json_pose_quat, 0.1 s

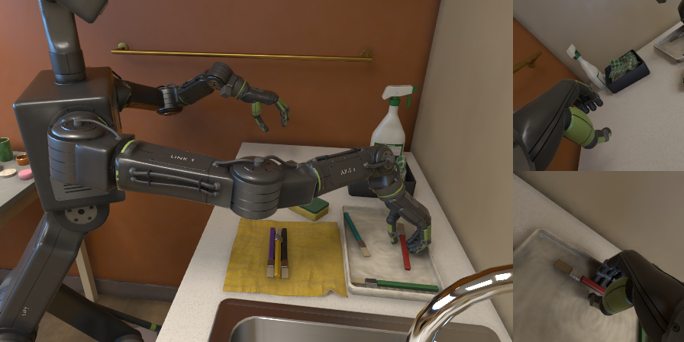R 698 -322 932, -5 3 -100, 86 -51 -6, 20, tips 15 29 124, 21 64 125, 4 64 125, -12 65 121, -28 67 109. L 543 140 1067, 33 -10 -94, -89 29 -35, 41, tips 15 -19 124, 21 -75 125, 4 -75 125, -13 -76 122, -28 -77 109. Base. Camera 156 -904 1483, 27 85 -46, 95 -30 0
{"right": {"position": [0.698, -0.322, 0.932], "rotation": [0.027, -0.868, -0.496, 0.016], "gripper": 0.020, "thumb": [0.015, 0.029, 0.124], "index": [0.021, 0.064, 0.125], "middle": [0.004, 0.064, 0.125], "ring": [-0.012, 0.065, 0.121], "little": [-0.028, 0.067, 0.109]}, "left": {"position": [0.543, 0.140, 1.067], "rotation": [0.108, -0.578, 0.797, -0.141], "gripper": 0.041, "thumb": [0.015, -0.019, 0.124], "index": [0.021, -0.075, 0.125], "middle": [0.004, -0.075, 0.125], "ring": [-0.013, -0.076, 0.122], "little": [-0.028, -0.077, 0.109]}, "base": [0.000, 0.000, 0.000]}

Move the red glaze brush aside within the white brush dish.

{"right": {"position": [0.698, -0.321, 0.931], "rotation": [0.028, -0.867, -0.497, 0.016], "gripper": 0.015, "thumb": [0.015, 0.033, 0.124], "index": [0.021, 0.060, 0.125], "middle": [0.004, 0.060, 0.125], "ring": [-0.012, 0.061, 0.121], "little": [-0.028, 0.063, 0.109]}, "left": {"position": [0.544, 0.140, 1.067], "rotation": [0.108, -0.578, 0.796, -0.141]}}
